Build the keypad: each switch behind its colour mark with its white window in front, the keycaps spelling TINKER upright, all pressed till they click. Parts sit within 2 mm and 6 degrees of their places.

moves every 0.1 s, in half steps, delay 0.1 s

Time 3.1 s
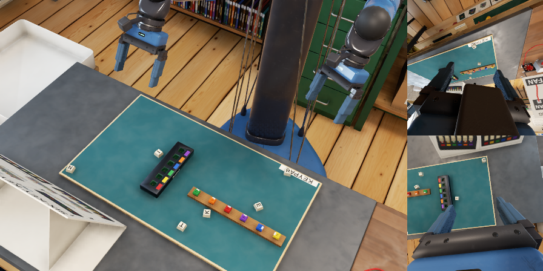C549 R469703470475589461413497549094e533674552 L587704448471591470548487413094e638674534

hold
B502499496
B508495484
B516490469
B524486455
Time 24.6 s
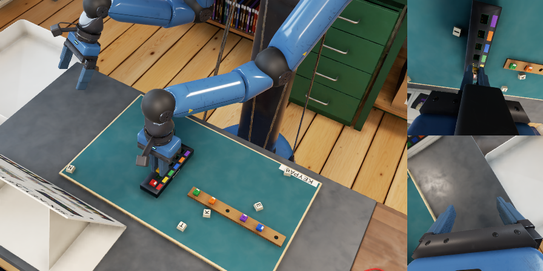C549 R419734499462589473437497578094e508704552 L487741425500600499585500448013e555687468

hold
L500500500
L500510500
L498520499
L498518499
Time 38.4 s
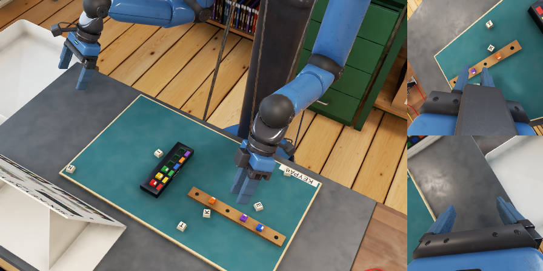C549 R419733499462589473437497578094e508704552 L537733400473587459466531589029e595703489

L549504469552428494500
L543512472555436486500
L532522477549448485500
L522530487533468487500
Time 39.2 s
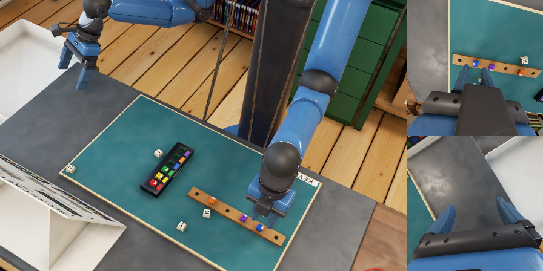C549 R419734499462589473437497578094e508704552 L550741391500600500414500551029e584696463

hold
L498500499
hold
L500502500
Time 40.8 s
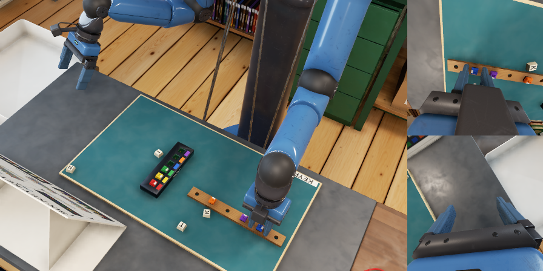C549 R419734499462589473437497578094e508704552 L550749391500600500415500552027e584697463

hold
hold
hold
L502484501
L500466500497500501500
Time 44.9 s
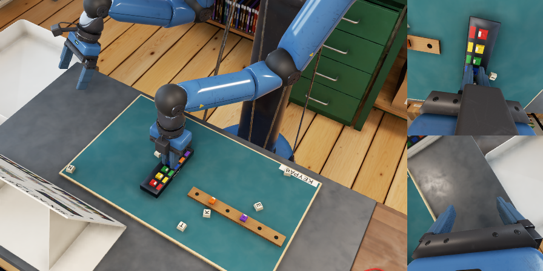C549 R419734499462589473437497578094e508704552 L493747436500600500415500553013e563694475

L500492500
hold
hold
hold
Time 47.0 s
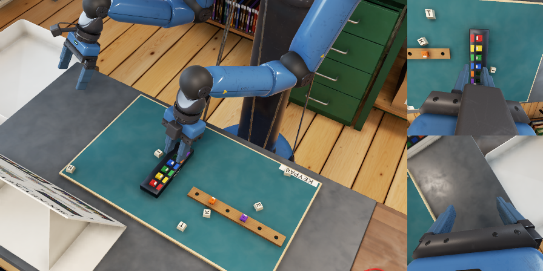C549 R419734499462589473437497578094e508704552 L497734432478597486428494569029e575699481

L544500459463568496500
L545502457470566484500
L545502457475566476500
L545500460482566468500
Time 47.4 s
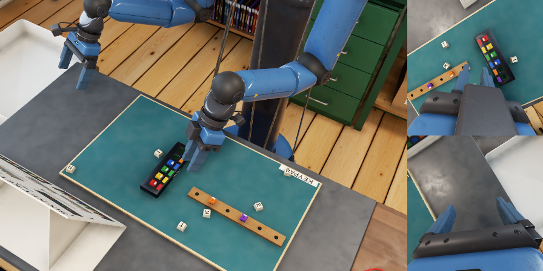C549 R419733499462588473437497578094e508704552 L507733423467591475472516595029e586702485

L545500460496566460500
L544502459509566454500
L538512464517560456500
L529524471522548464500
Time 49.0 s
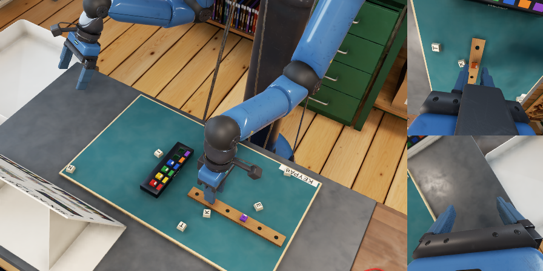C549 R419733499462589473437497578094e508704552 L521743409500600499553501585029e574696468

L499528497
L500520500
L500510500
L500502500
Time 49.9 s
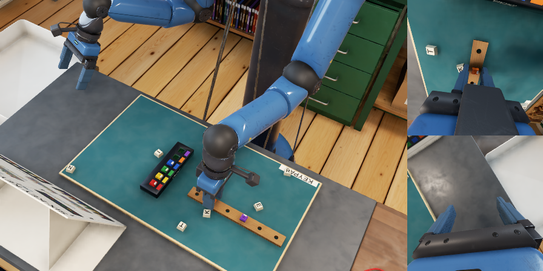C549 R419734499462589473437497578094e508704552 L521749409500600500552500585024e574696468

hold
hold
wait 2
L500482500
L499464502499500502500
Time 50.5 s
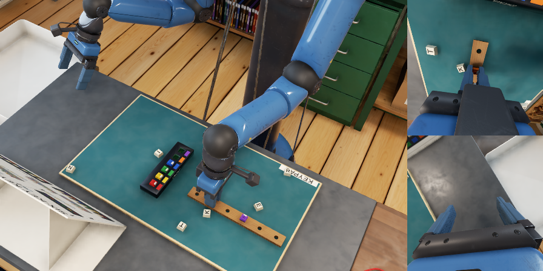C549 R419734499462589473437497578094e508704552 L521749409500600500552500585013e574696468

L497448505490504508500
L494440510480514518500
L486444524469530524500
L476458537461546526500
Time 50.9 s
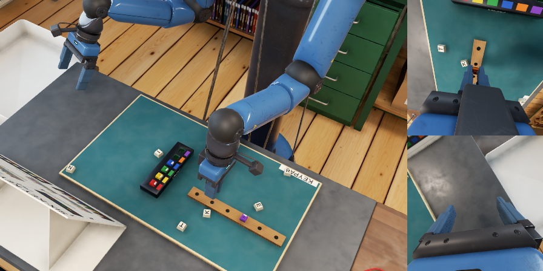C549 R419734499462589473437497578094e508704552 L520739410493599492556511582013e577698472

L465478547459562522500
L459494552460572513500
L457500556468574499500
L457500556477574488500
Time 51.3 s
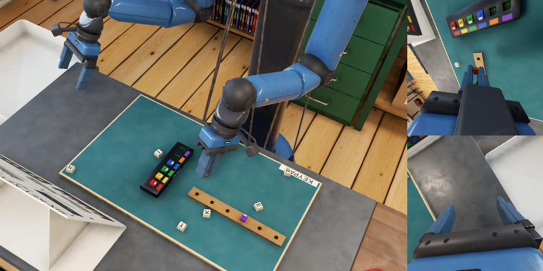C549 R419733499462588473437497578094e508704552 L513733420470591472580540544013e589703486

L457502556488574477500
L457502556497574466500
L458502554508572456500
L462502552516568451500
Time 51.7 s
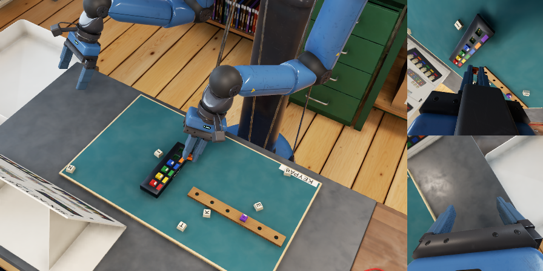C549 R419733499462588473437497578094e508704552 L504733432471593480595527488013e585702486

L471508541518554459500
L481518528516538470500
L492526514509520482500
L497528505504508493500
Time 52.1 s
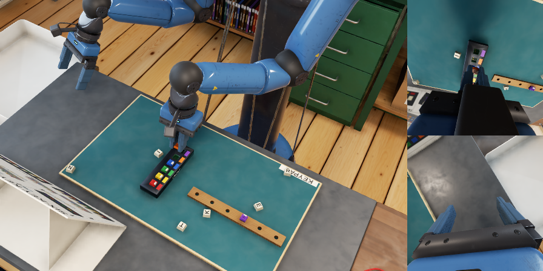C549 R419734499462589473437497578094e508704552 L497736441496600498587502451013e568697479

L500524500
L500518500
L500510500
L500502500
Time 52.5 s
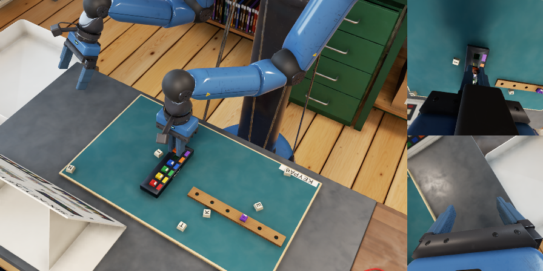C549 R419733499462589473437497578094e508704552 L497741442500600500585500448013e567696479

hold
hold
L500510500
L499520497
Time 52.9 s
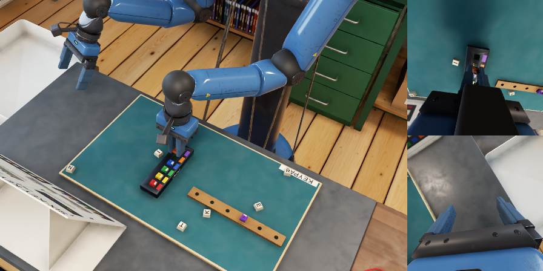C549 R419734499462589473437497578094e508704552 L497741442500600500585500448013e567696479

L499518497
L498514499
L500512500
L502512501
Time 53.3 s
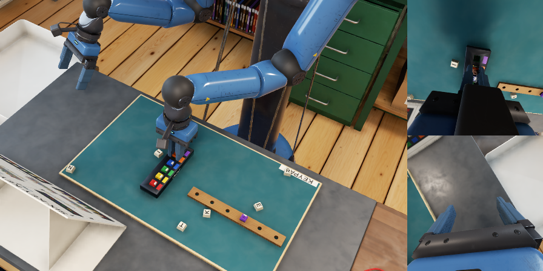C549 R419734499462589473437497578094e508704552 L497745441499600500585500448013e567696479

L500516500
L500520500
L500522500
hold
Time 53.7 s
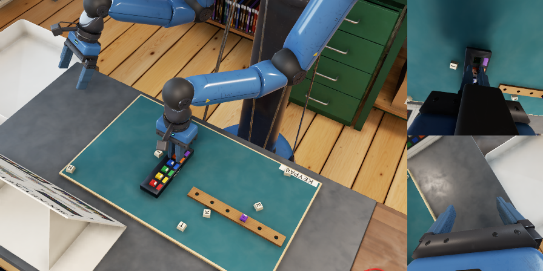C549 R419733499462588473437497578094e508704552 L497747441499600500585500448013e567696479

L500510500
L500500500
L500496500
L500494500
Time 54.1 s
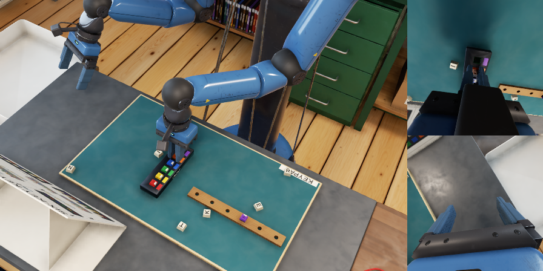C549 R419734499462589473437497578094e508704552 L497747441500600500585500448013e567696479

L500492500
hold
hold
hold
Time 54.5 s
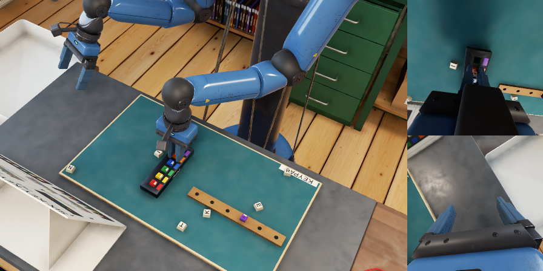C549 R419733499462589473437497578094e508704552 L497747441500600500585500448013e567696479

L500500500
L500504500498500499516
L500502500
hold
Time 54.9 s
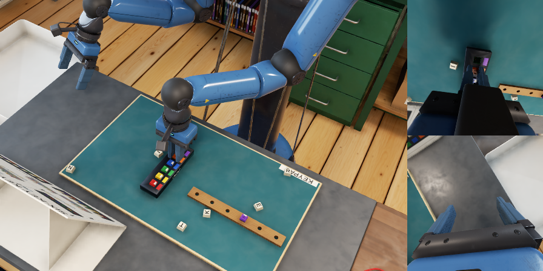C549 R419733499462588473437497578094e508704552 L497747441500600500585500448013e567696479

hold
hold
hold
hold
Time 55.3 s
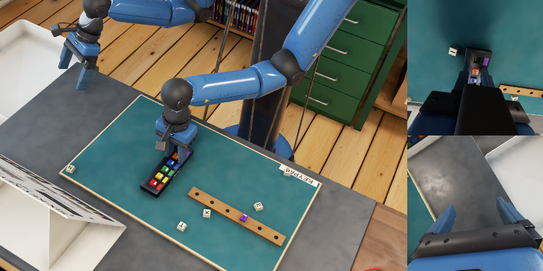C549 R419734499462589473437497578094e508704552 L497747441500600500585500448029e567696479

hold
hold
L500486500
L501470498498498503500
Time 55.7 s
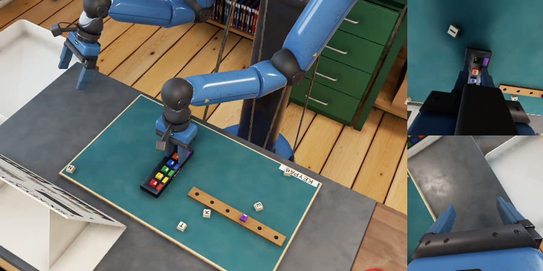C549 R419734499462589473437497578094e508704552 L497747441500600500585499448029e567696479

L505454496493494515500
L513446489486488527500
L530452474481474540500
L546466458478458548500
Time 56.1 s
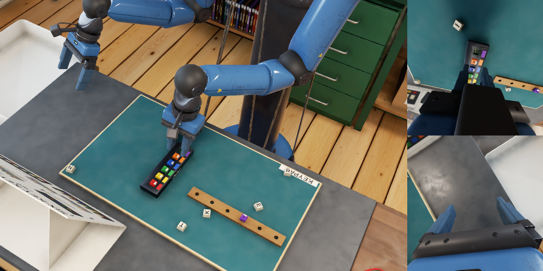C549 R419734499462589473437497578094e508704552 L499736439486599492588509454029e572699481

L559482445483444548500
L568494434492434544500
L571500428501432533500
L570500430511432521500
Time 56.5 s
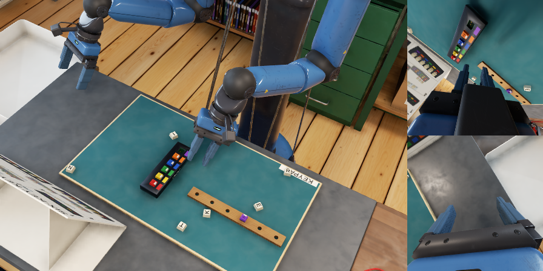C549 R419733499462588473437497578094e508704552 L512733426462588471593537493029e593703491

L570500430518430513500
L571502428525430506500
L573502429537432492500
L571504433548432482500
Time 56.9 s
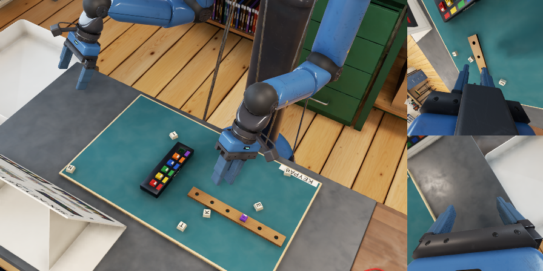C549 R419733499462588473437497578094e508704552 L528733411473591468579540545029e594703490

L559514440549440476500
L548524452545452476500
L532530470532468482500
L515532486518484490500
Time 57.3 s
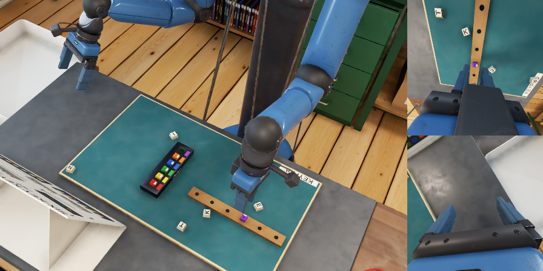C549 R419734499462589473437497578094e508704552 L539737399496600494556507582029e583699470

L507528497508494495500
L502520501
hold
L500504500
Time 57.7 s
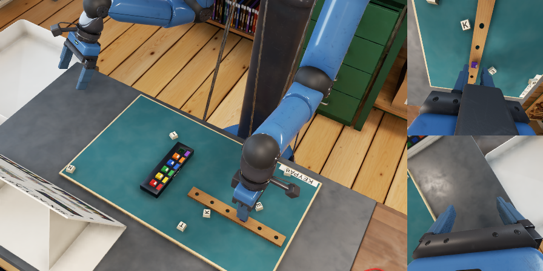C549 R419733499462588473437497578094e508704552 L541743398500600500552500585029e581697466

hold
L500500500
L500502500
L498514499
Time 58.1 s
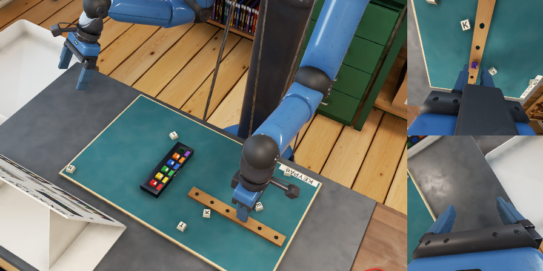C549 R419734499462589473437497578094e508704552 L541743398500600500553500585029e581697466

L498528499
L498528499
L500520500
L500510500
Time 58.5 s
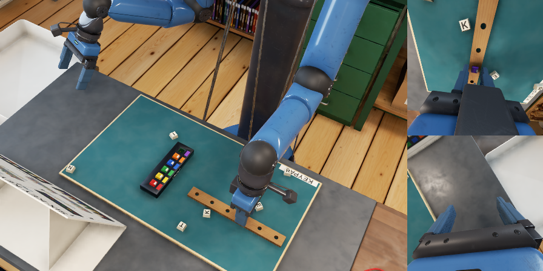C549 R419734499462589473437497578094e508704552 L540748397500600500553500585029e581697466

hold
hold
L500498500500498500470
hold
L500500500500500500500
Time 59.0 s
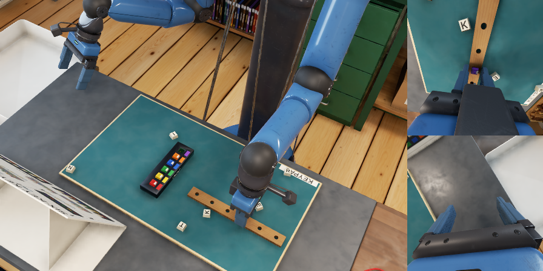C549 R419734499462589473437497578094e508704552 L540749397500600500552500585029e581697466

hold
hold
hold
hold
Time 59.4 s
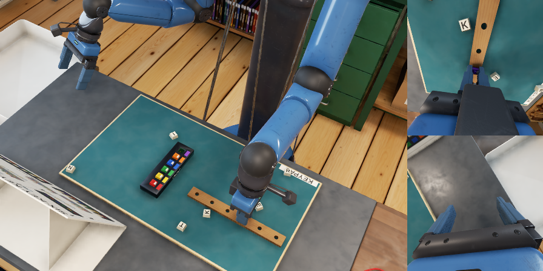C549 R419734499462589473437497578094e508704552 L540749397500600500552500585014e581697466

hold
L500484500
L500464500497502501500
L496446507487506506500
L488438516475512515500
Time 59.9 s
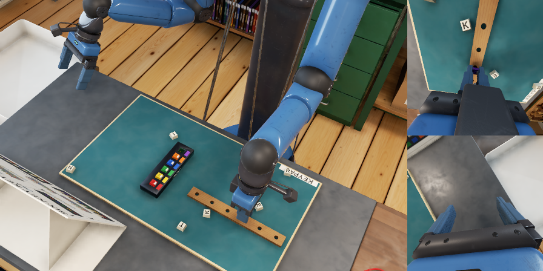C549 R419734499462589473437497578094e508704552 L540745397499600499553501585013e581697466

L472446535462528521500
L458460554452546522500
L443478571451562519500
L434492582456570511500
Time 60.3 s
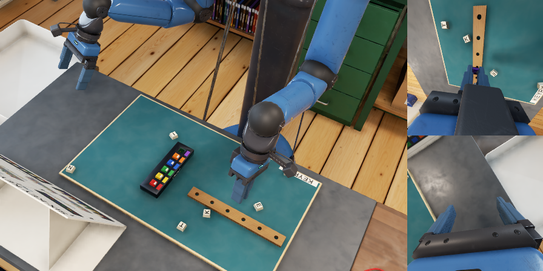C549 R419734499462589473437497578094e508704552 L535734405483595474567531568013e589702482

L430498586468574499500
L428500585479576488500
L428502585493576477500
L428502585503576464500
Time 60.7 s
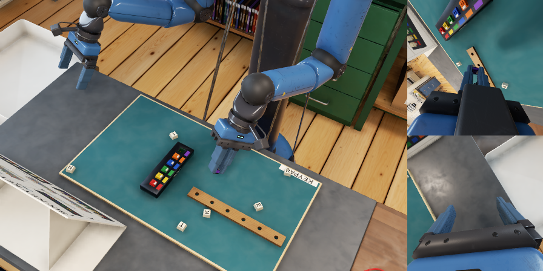C549 R419733499462588473437497578094e508704552 L520733423465587466590542514013e598704494

L431502584513574454500
L436504578520570447500
L449510561522556452500
L464518544519538465500
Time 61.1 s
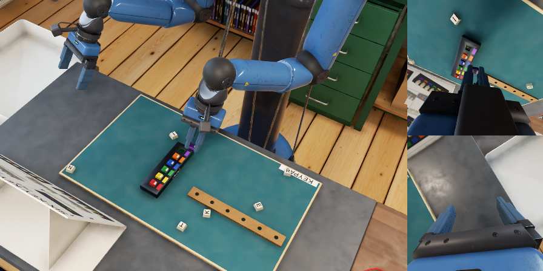C549 R419733499462588473437497578094e508704552 L506734441483598489593512464013e581702485

L481526524511522478500
L495528509505508491500
L501522503
L500516500500500500500
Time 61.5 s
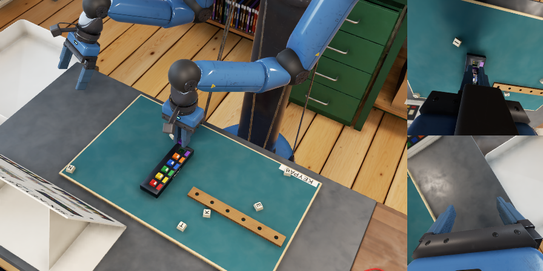C549 R419734499462589473437497578094e508704552 L500739447500600500585500448013e571698482

L500510500
hold
hold
hold
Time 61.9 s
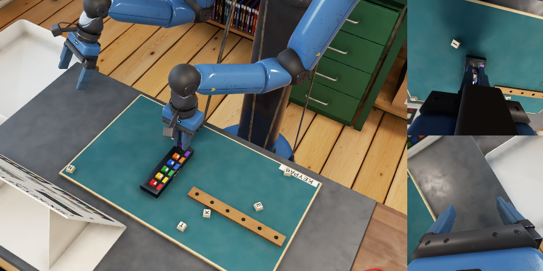C549 R419734499462589473437497578094e508704552 L501741447500600500585500448013e571698482

L500510500
L499518497
L499518497
L498514499
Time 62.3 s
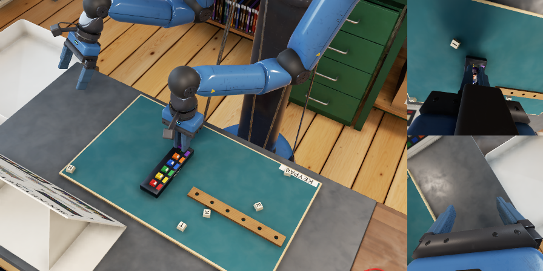C549 R419733499462589473437497578094e508704552 L500744447500600500585500448013e571698482

L500514500
L502512501
L500514500
L500518500
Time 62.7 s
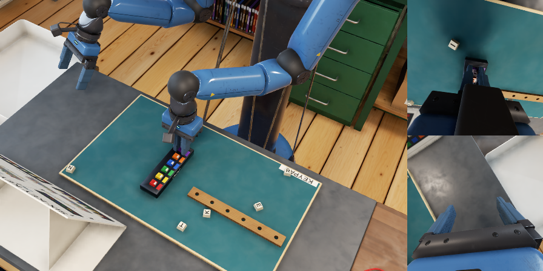C549 R419734499462589473437497578094e508704552 L500747447500600500585500448013e571698482

L500522500
hold
L500510500
L500498500
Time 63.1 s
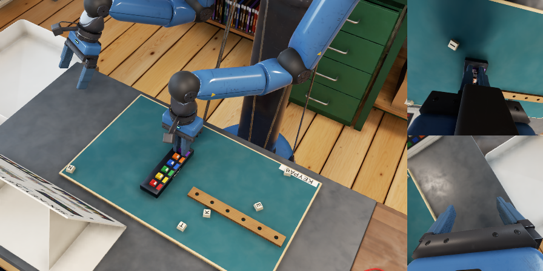C549 R419733500462588473437497578094e508704552 L500747447500600499585500448013e571698482

L500494500
L500492500
hold
hold
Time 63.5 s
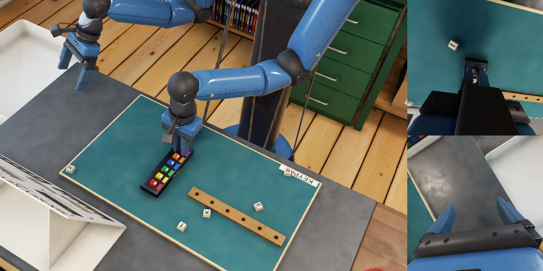C549 R419734499462589473437497578094e508704552 L500747447500600500585500448013e571699482

hold
hold
L500500500
L500504500499500502516
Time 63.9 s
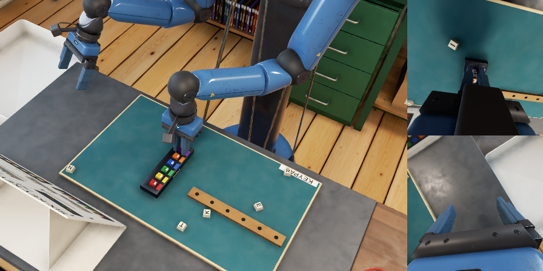C549 R419734499462589473437497578094e508704552 L500746447500600500585500448013e571698482

hold
hold
hold
hold
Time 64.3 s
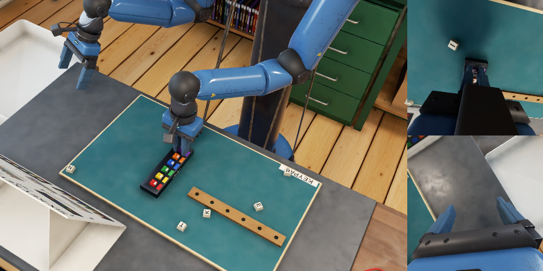C549 R419733499462588473437497578094e508704552 L500747447500600499585500448019e572699482

hold
hold
hold
L500486500
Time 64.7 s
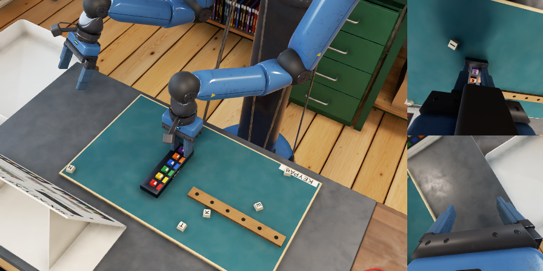C549 R419734499462589473437497578094e508704552 L500747447500600499585500448029e572699482

L500470500499500502500
L500456496494496513500
L502448485489486526500
L503452467482470541500
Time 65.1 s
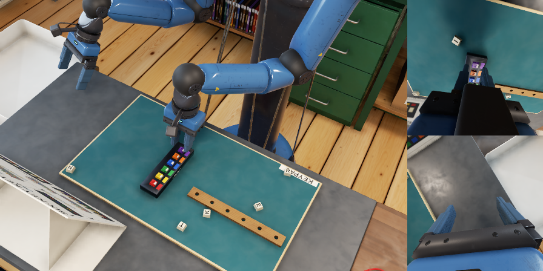C549 R419734499462589473437497578094e508704552 L500740446493600496587505450029e573699483

L504464447481454551500
L506482429485442552500
L504494416494434548500
L504500412506430536500
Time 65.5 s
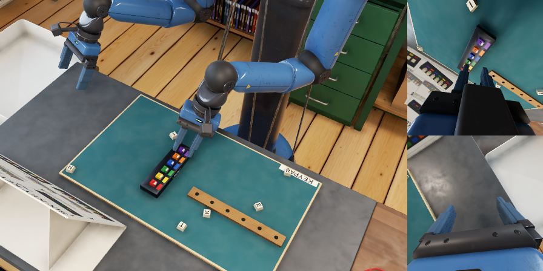C549 R419733499462588473437497578094e508704552 L501733433463590477593534482029e586703488

L504500409516432524500
L504500409523434516500
L504500412528434508500
L506502413538432490500
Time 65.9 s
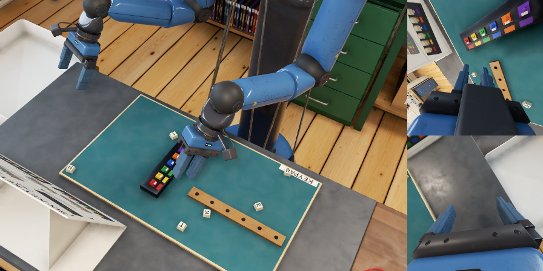C549 R419734499462589473437497578094e508704552 L502733413463587469581547535029e584702483

L505504414547436477500
L503512429544446473500
L503524448538458472500
L503532464528470477500
